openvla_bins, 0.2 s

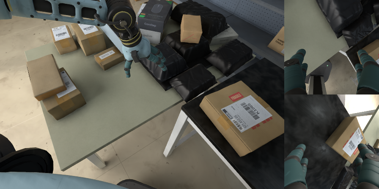R 563 99 429, -49 36 80, -81 -52 -27, 112, tips 18 -66 131, 19 66 131, -19 66 131, -19 -66 131. L 11 -97 552, 29 43 86, 96 -15 -25, 112, tips 19 66 131, 19 -66 132, -19 -66 131, -19 66 131. Camera 600, 0 -57 -82

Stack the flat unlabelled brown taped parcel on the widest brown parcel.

129 128 129 128 128 128 255 128 128 128 128 128 128 128 128 128 128 128 128 90 125 130 135 113 122 255 128 128 128 128 128 128 128 128 128 128 128 128
